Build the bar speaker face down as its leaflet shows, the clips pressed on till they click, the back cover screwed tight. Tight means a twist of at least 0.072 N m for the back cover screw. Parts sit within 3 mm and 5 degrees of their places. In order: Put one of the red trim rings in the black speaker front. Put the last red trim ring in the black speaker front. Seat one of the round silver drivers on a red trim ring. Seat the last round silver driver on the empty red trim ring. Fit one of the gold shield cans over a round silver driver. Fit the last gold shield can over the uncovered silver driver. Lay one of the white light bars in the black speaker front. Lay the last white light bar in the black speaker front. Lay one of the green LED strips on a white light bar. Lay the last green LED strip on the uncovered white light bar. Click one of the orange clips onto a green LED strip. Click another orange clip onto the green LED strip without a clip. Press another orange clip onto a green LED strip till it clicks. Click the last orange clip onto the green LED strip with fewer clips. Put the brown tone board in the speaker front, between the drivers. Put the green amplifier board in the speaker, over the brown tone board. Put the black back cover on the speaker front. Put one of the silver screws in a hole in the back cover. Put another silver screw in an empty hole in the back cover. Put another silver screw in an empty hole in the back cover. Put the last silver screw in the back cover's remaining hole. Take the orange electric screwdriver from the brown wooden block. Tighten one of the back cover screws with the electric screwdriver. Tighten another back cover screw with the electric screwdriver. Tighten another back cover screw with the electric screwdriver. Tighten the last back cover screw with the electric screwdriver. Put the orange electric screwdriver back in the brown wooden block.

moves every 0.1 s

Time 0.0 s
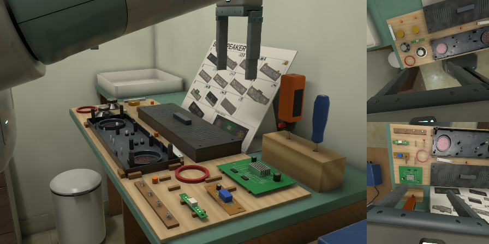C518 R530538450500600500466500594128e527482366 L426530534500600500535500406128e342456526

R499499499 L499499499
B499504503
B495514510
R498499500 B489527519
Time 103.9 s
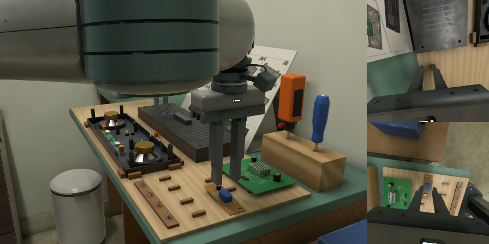C518 R519580398500600500409500458030e491505318 L479590565500600500410500457027e394517569

L499504500
hold
hold
hold
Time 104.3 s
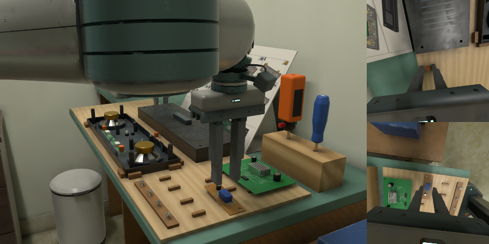C518 R519580398500600500409500458030e491505318 L479591565500600501410500457027e394517569

L499499500500500500473
hold
hold
hold
L498490500
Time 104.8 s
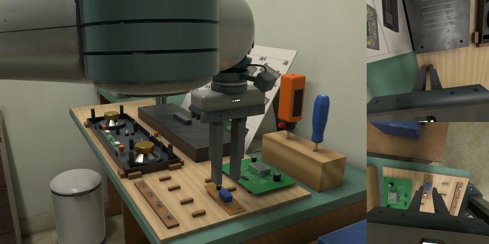C518 R519580398500600500409500458030e491505318 L479591564500600501410500457012e394517569

L498473500e501484500
L496459493
L492452480
L485460463
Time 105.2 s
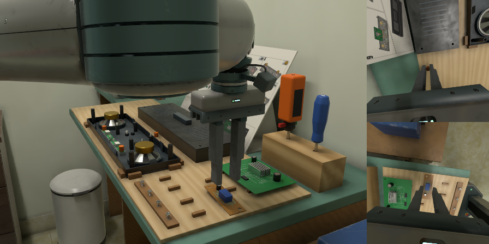C518 R519580398500600500409500458030e491505318 L478579561500600501410501457012e393512569

L480475447
L476488436
L474496430e500497500
L473498428e503496498
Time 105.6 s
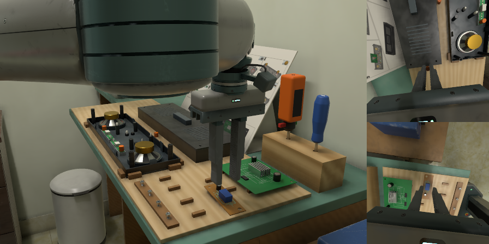C518 R519580398500600500409500458030e491505318 L470575539501600502410501457012e391508571

L472499427
L472499427
L472500427
L473500427
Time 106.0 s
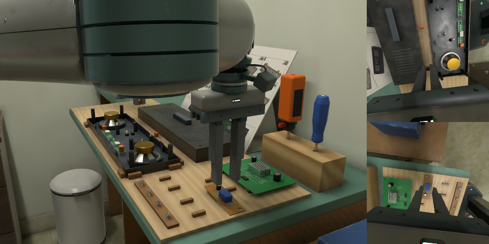C518 R519580398500600500409500458030e491505318 L463575519501600501410501457012e393507569

L473500426
L473499426e528498480
L472499427e530498478
L473502430e532500475
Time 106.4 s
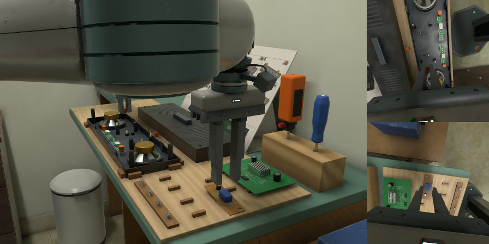C518 R519580398500600500409500458030e491505318 L455575496500600501410501457012e401507564

L475508434e532503474
L479516446
L485522464
L491521480
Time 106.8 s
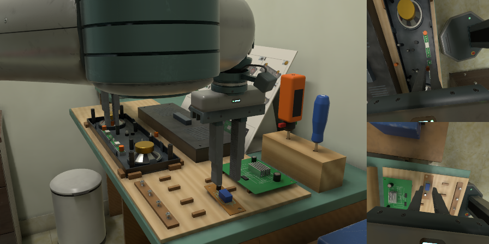C518 R519580398500600500409500458030e491505318 L449580480500600501410500457011e410508556

L495515491
hold
hold
hold
hold
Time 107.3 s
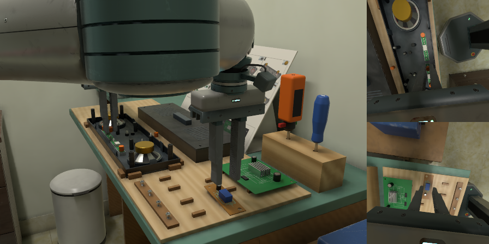C518 R519580398500600500409500458030e491505318 L448583478500600500410500457011e412511555

L499499501
L499501501
L499505502501500499500
L499509501
L499511501
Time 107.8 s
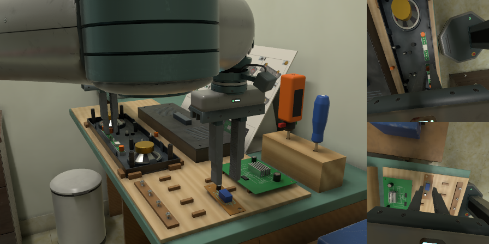C518 R519580398500600500409500458030e491505318 L448584479500600501410501457011e412512555

L498512500
L498512500501499500500
L498511500
L499507501
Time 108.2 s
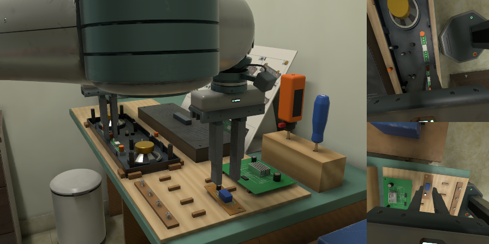C518 R519580398500600500409500458030e491505318 L448588479501600502410501456011e412514554

L499505501500500500500
hold
hold
hold
